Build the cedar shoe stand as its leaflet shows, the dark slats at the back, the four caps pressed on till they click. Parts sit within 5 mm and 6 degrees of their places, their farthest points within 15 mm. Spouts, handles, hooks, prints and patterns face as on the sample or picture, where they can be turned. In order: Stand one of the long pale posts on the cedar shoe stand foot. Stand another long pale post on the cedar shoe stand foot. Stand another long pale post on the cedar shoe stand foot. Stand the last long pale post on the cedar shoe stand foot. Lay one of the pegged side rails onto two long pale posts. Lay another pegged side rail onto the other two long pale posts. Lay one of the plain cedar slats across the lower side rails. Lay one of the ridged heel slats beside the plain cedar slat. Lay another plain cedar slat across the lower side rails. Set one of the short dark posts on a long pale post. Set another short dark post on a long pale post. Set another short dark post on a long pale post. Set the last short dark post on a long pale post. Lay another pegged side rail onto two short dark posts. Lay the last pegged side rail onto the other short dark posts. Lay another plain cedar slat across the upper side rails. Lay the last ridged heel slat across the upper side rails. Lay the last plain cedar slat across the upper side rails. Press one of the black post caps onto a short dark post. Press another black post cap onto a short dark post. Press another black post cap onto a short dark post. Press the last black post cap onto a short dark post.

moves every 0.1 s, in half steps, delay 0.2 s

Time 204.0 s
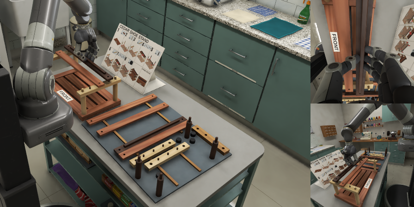C536 R422724659504600504574494567009t500482676i530514678m500514678r470514678e407602574

R502508500
R500510500
R500510500
R500510500
R500510500
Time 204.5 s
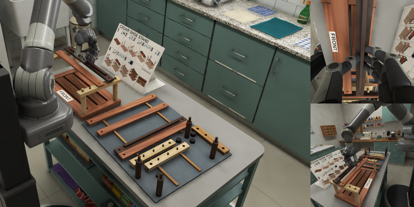C536 R422727660504600504574495567009t500482676i530514678m500514678r470514678e407603575

R500510500
R500510500
R500508498
hold
R500500500
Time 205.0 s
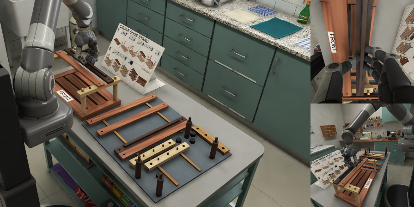C536 R422729660504600504574494567009t500482676i530514678m500514678r470514678e407604576

hold
hold
Rt500521491i500492497r500491497
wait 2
Rt500518492i500493497m500492497r500492497
Rt500507497i500497499m500497499r500497499
R500500498t500499500i500501500m500501500r500501500
Rt500498500i500502500m500502500r500502500
